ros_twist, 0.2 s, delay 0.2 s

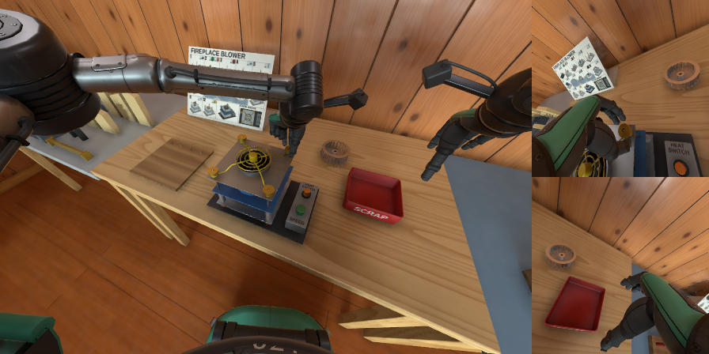R 441 -323 221, 0 0 -100, 82 -57 0, 96, tips 15 -12 123, 21 106 124, 4 106 125, -13 107 122, -28 104 102. L 526 -30 169, 1 0 -100, -98 -18 -1, 33, tips 15 -23 124, 24 -70 125, 6 -71 125, -10 -41 64, -22 -40 57. Base. Head 4 41. Camera 143 6 481, 65 5 -75, 7 -100 -1

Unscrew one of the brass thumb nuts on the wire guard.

right_twist: {linear: {x: 0.000, y: 0.000, z: 0.000}, angular: {x: 0.00, y: 0.00, z: 0.00}}
right_gripper: {position: 0.096}
right_thumb: {thumb_x: 0.000, thumb_y: 0.000, thumb_z: 0.000}
right_index: {index_x: 0.000, index_y: 0.000, index_z: 0.000}
right_middle: {middle_x: 0.000, middle_y: 0.000, middle_z: 0.000}
right_ring: {ring_x: 0.000, ring_y: 0.000, ring_z: 0.000}
right_little: {little_x: 0.000, little_y: 0.000, little_z: 0.000}
left_twist: {linear: {x: -0.004, y: 0.001, z: 0.001}, angular: {x: 0.00, y: -0.01, z: -1.89}}
left_gripper: {position: 0.033}
left_thumb: {thumb_x: 0.000, thumb_y: 0.000, thumb_z: 0.000}
left_index: {index_x: 0.000, index_y: 0.000, index_z: 0.000}
left_middle: {middle_x: 0.000, middle_y: 0.000, middle_z: 0.000}
left_ring: {ring_x: 0.000, ring_y: 0.000, ring_z: 0.000}
left_little: {little_x: 0.000, little_y: 0.000, little_z: 0.000}
cmd_vel: {linear: {x: 0.000, y: 0.000}, angular: {z: 0.00}}
head: {pan: 0.00, tilt: 0.00}
